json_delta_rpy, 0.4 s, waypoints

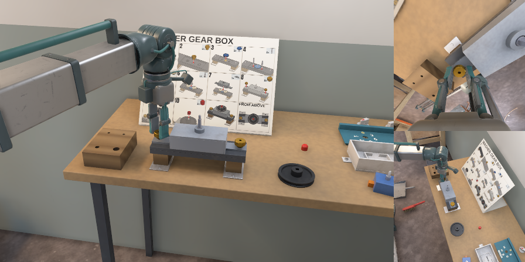R 705 -284 90, 0 0 -100, -61 -79 0, 27. Camera -53 -495 507, 87 13 -47, 16 -99 2

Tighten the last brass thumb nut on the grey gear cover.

{"arm": {"position": {"x": -0.3, "y": -0.3, "z": -0.1}, "rotation": {"roll": 0.0, "pitch": 0.0, "yaw": -5.8}, "grip": 0.00}}
